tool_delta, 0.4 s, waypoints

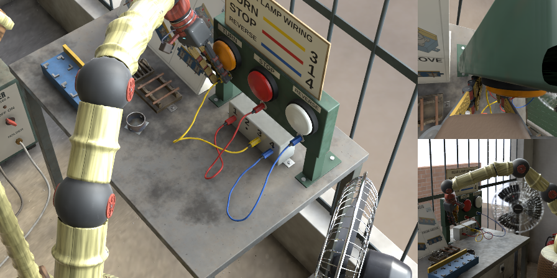R 22 1344 1234, 48 86 -19, 58 -47 -66, 28. Camera 2345, 0 80 61, 100 0 0

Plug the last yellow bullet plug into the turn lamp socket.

R465509435512511507501
